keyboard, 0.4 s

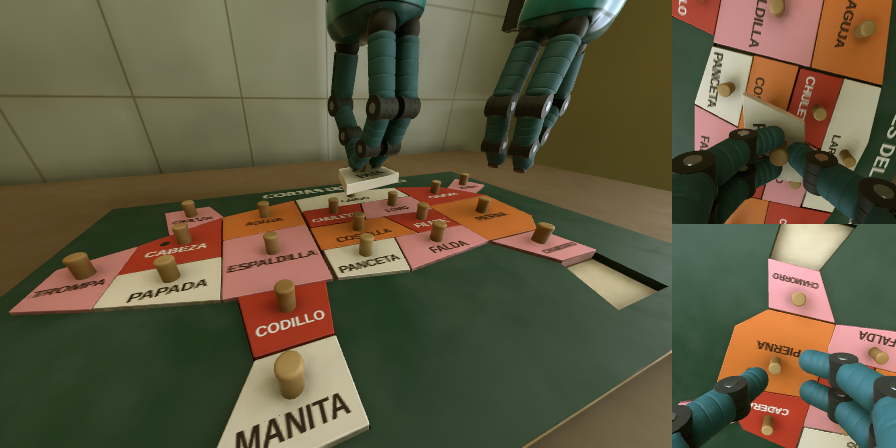R 184 41 233, 0 100 0, -81 -1 -58, 20, tips 0 -19 145, 12 18 146, -12 18 146. L 25 40 229, 0 100 0, -51 0 86, 1, tips 0 10 146, 12 -8 148, -12 -8 147. Base. Head 0 28. Camera 133, 0 47 88, 100 0 0

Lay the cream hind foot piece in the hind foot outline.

R> d100 f3 s12 e11 L> d99 f4 s52 e7 x1
